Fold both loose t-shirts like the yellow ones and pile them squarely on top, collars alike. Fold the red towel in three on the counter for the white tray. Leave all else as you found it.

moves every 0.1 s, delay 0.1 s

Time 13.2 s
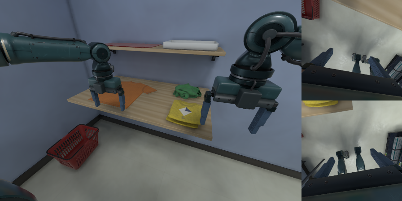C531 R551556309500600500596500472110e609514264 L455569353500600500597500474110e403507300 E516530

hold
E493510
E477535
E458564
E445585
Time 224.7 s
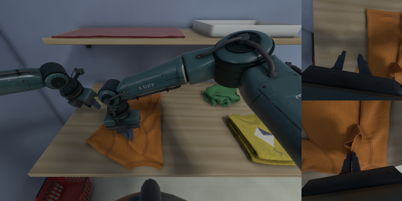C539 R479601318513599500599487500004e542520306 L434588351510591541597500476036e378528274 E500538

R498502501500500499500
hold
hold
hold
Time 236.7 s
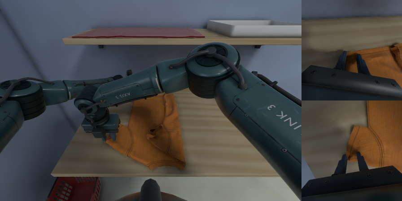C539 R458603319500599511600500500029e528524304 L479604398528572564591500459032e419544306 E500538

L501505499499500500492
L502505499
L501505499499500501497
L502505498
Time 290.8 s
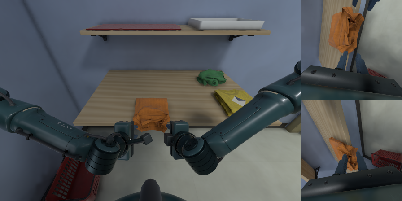C539 R518598325483561578500579438027e588526303 L483598325518561578500579438026e403543299 E500538

R500491504495500500494 L500491504495500500496
R500485507492500500500 L500486507492500501500
R500482510490500500494 L500482510490500501490
R501481513488500500500 L500481513488500500500
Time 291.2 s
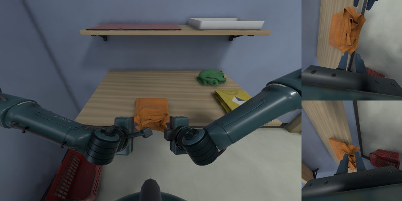C539 R518595327483566573500574433021e591521301 L483595327517566573500574433022e402539298 E500538

R501482516485500500494 L500482516486500500494
R500486519484500500500 L500486519485500501500
R500490521484500500496e499484493 L500490521484500500496
R500493523484500500500 L500493523484500500500
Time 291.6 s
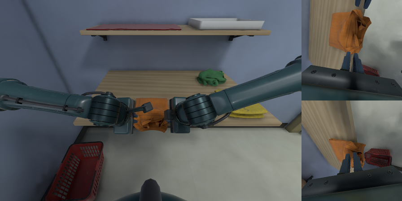C539 R518588334483579559500559420010e595512295 L483587334517579559500560420010e400531296 E500538

R500494525485500500495 L501494525485500500495
R500496527485500500500 L501496527485500500500
R501499526484500500500 L501498527485500500500
R500504526483500500500 L500504527484500500500
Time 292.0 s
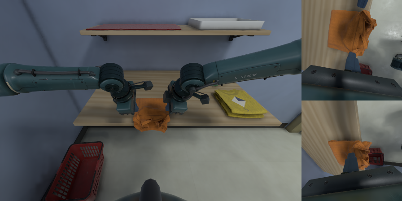C539 R518585345483590539500540408000e592510296 L483585344517590539500540408000e403529298 E500538

R500509526484500500500 L500509527484500500500
R500515523486499500500 L499514524486500500500
R500519518488499500500 L500518519489500500500
R500521511492500500500 L500521512493500501500e515510507
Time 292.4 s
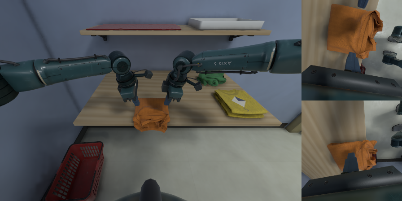C539 R518588355483597517500517401000e585518302 L483588355518597517500517401000e411532303 E500538

R500521506496501500500 L500522507496500501500e511508505
R501519502 L499519503498500500500
R501514501500500500500 L499514501
R500507500 L499507500
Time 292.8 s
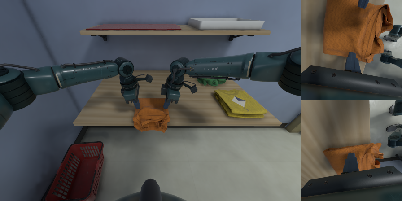C539 R518597358483598509500509400000e581525305 L483597359517598509499509400000e416536305 E500538

hold
hold
hold
hold
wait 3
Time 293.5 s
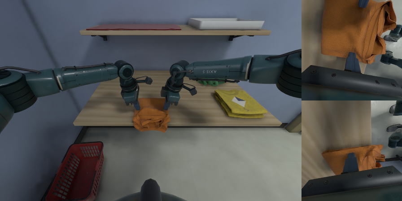C539 R518599359483598509500509400000e581525306 L483598359517598509500509400000e416537305 E500538

R500501499 L501501498
R500503497 L501503496
R501505495499500500500 L500505494499499500500
R500506493 L500505493
R500504491 L501504491
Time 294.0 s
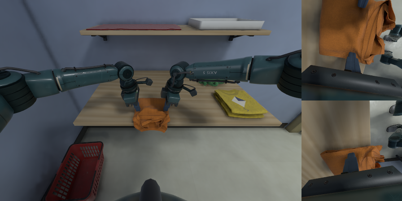C539 R518600357483598509500509400000e582526306 L483600357517598509500509400000e415538305 E500538

R500502489 L500503489
R500501488501500501500 L500501488
R500500488 L500500488501500500500
R500500487501500500500 L500500487
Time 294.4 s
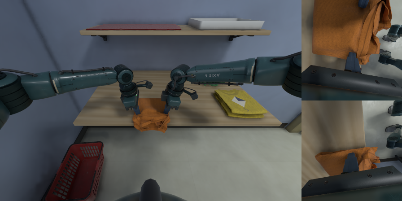C539 R518601353482598509500509400000e584525305 L483601353517598508501508400000e413538304 E500538

R500500487501500500500e504491496 L499500487501500500500
R500500488502500500500e504492496 L499500488502500500500
R500500488503500500500 L500500488503500500500e494495497
R500500488503500500500 L500500488503500500500e494495497
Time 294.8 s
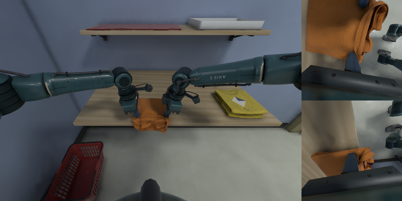C539 R518601348482598511500511401000e587522303 L483601347517598511501511401000e410537303 E500538

R500499489504500500500 L500500488504500500500e492497496
R500500489504500500500 L500501489504500500500e492498496
R500501489505500500500 L500501489505500500500e493496496
R500501490506500500500 L500501489506501500500
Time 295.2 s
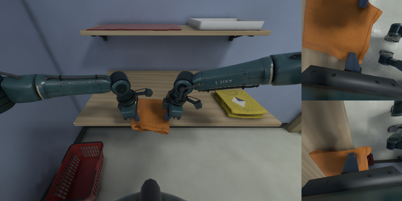C539 R518601343482597517500517401000e589520301 L483601343517597517501517401000e407536301 E500538

R500502489506500500500 L500501489506501500500
R499501489507500499500 L500502489507500500500
R499502489507500500500 L500502489507500500500
R500503490507500500500 L500502489507500500500
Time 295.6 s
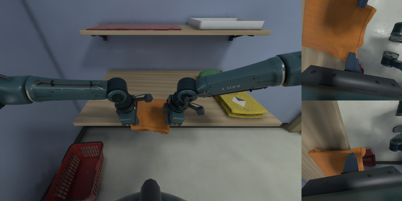C539 R518601338483595526500526403000e590517299 L483601338517595526500526404000e404535300 E500538

R500502490507500500500 L500502489507500500500
R500502489507500500500e498496499 L500503489507500500500
R500502489507500500500e499496499 L500503489507500500500
R500502489508499500500 L500502489507500500500
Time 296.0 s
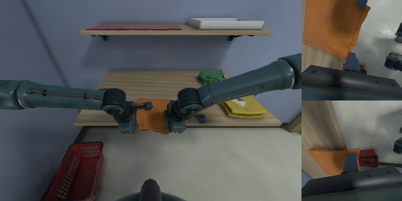C539 R518602334483592536499536407000e591515299 L483602333517592536500536407000e402535298 E500538

R500502489508500500500 L500501489507500500500
R500501490509500500500 L500501490508500500500
R499500490509500500510 L500500490509500500510
R500499490510500500500 L499499490511500500500
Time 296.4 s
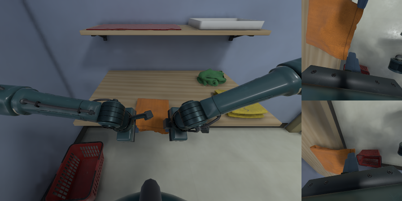C539 R518603329482587547500547412000e591516299 L483603329517587546500547412000e401537298 E500538

R500497491511500500515e496505503 L500498490511500500516
R500497491511500500500 L500497491510500500500e502503502
R499497492509500500504 L500497492509500500504e504501503
R499498494507500500500 L500497495508500500500
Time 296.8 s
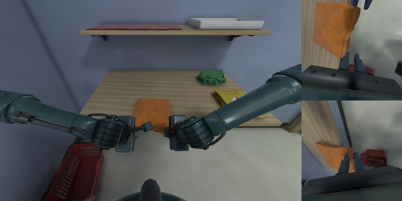C539 R518602325482578560500561420016e590519300 L483602325517579559500560420016e402539298 E500538

R500498496505500500500 L500498496505500500500
R500499498503500500500 L500500498502500500500
L500500499501500500500
hold
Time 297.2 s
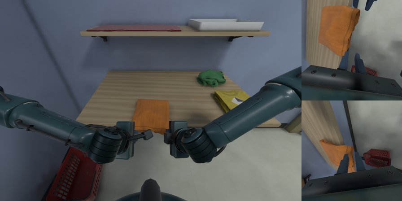C539 R518602323482573566500567425020e589521302 L483602323517574565500566425020e403541299 E500538

hold
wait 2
R500501500501500500506 L500501501501500500506
R500503500502500500518 L500502501502500500518
R499504500502500499500 L500504501502500500500
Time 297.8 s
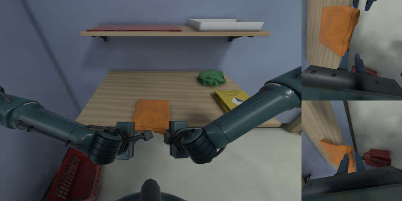C539 R518602323482573566500567426022e589522302 L483602323517573566500567426023e403541299 E500538

R499504501503500499521 L500504501503500500520
R498505502504500500500 L500505502504500500500
R498506502504500500518 L500505503504500500519
R499505503504501500500 L500505505504500500500
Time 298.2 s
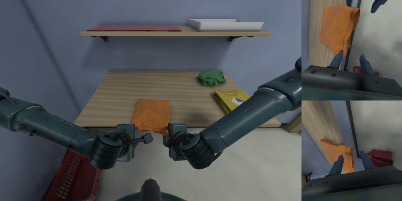C539 R517604324482570569500570429052e587525304 L483604324517570569500570429052e403544299 E500538

R499505504504501500514 L500505506504500500514
R499505506503500500500 L500505507504500500500
R499505506503500500509 L500505508503500499508
R499504506503500500500 L500504509502500499500
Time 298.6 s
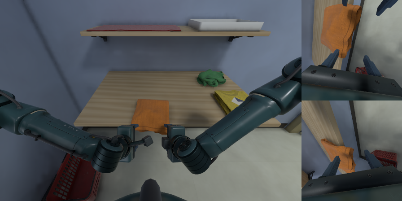C539 R516607325483566573500574433075e585528305 L483606326517566573500574433075e404546300 E500538

R499504507502500500505 L500504509502500500505
R500504507 L500503509
R500504507501500500500 L500504510501500500503
R500503509 L500503512
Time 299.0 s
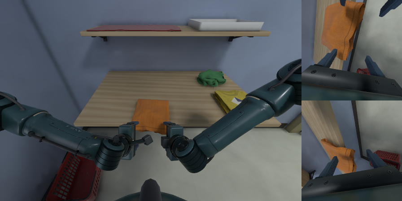C539 R516608328483564575500576435087e584530306 L483608330517564575500576435087e404547299 E500538

R500503511500500499504 L500503514
R500503514e499496500 L501502516e501495501
R500502517500500500500 L501502518
R500501518e507504498 L501501518
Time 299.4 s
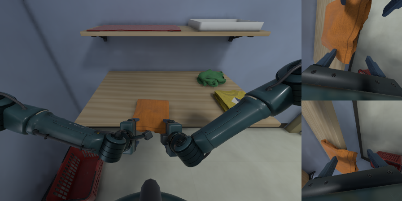C539 R516610333484564575500576436091e584530306 L483609336517563576500577436090e404547300 E500538

R500500518e512510497 L500500518
R501499516e507505498 L500499517
R501498514 L500499514
R500499510 L500499510
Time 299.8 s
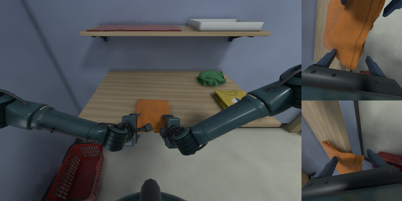C539 R516610340483564575500576435091e586532305 L483610343517563575500577436090e404546300 E500538

R500500507 L500499507
R500499504
hold
hold
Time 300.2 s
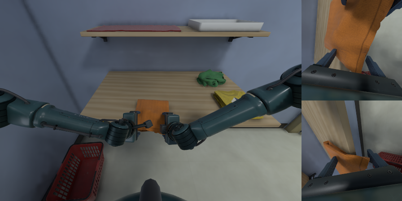C539 R516610344483564575500576435091e587532305 L483610347517563575500577436090e405545300 E500538

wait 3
R500500499
L500501500
hold
hold
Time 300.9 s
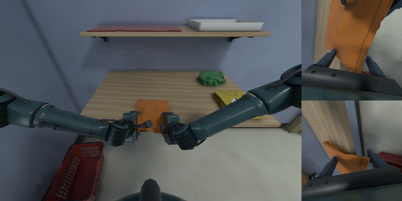C539 R516610344483564575500576436091e587532305 L483610347517563575500577436090e405545300 E500538

hold
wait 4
R500499499500500500491 L500498499500500500490
R500497498500500500483 L500497498500500500490
R500496498 L500496498500500500490
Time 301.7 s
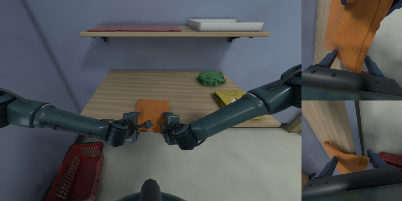C539 R516610343483564575500576435086e587532305 L483610346517563575500577436080e405545300 E500538

R499496499500499500485 L500497498500500500490
R499497499 L500497498500500500490
R500497498500500501494 L500497498500500500490
R500497498 L500497498
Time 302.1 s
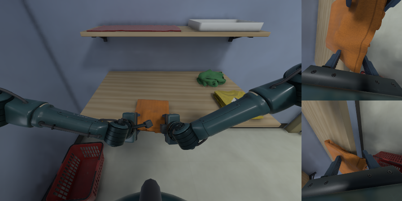C539 R516608343483564575501576435062e587531304 L483608346517563576500577436061e404545300 E500538

R500496498500500500490 L500497497500500500490
R500497498500500500493 L500497498500500500490
R500497498500500500494 L500497498500500500495
R500497498 L500497498
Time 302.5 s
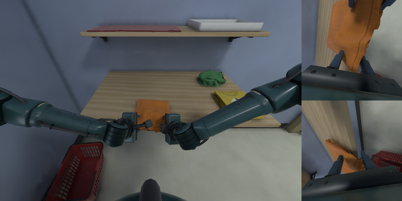C539 R516607342482563575500576436054e588530304 L483607345517563575500577436047e404544300 E500538

R500497498500500500488 L500496498500500500493
R500497498 L500496499
R500497498500500500492 L500497499500500500495
R500497498 L500498498
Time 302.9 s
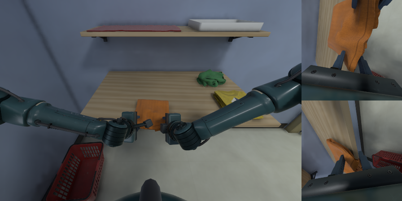C539 R516605341482563575500576435037e588530304 L483605344517563575500577436035e404543300 E500538

R500498498500500500495 L500498498500500500494
R500498498 L500498498
R500498498500500500494 L500498498500500500494
R500499498 L500498498
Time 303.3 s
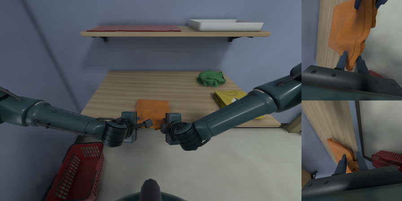C539 R516605340482564575500576435024e588529304 L483605343518563575500577436024e403543299 E500538

R500499498500500500494 L500499498500500500495
R500499498 L500499498
R500499498500500500494 L500499498500500500493
R500500498
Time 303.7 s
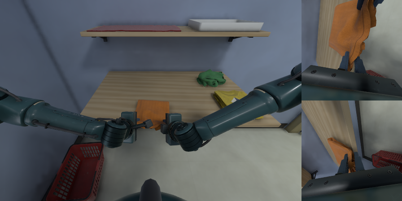C539 R516604339482564575500576435013e588529304 L483604342518563575500577436013e403543299 E500538

R500500498500500500495 L500500499500500500496
R500500498 L499501498
R500500498 L499501497
R500501498 L500501498
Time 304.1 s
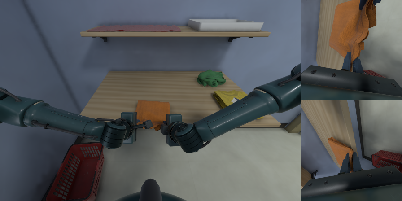C539 R516604338482563575500576436008e588529304 L483604341518563575500577436008e403543299 E500538

hold
L500500499
R500500499 L500500499
hold
